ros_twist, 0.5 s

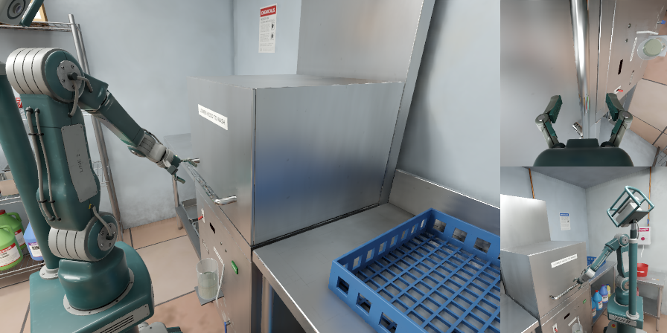R 384 174 152, 73 -14 -67, -66 13 -74, 63. Base. Camera 4 -653 541, 58 72 -38, 78 -63 1

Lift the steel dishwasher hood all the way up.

twist: {linear: {x: 0.051, y: -0.008, z: -0.049}, angular: {x: 0.00, y: 0.00, z: 0.00}}
gripper: {position: 0.052}
cmd_vel: {linear: {x: 0.000, y: 0.000}, angular: {z: 0.000}}
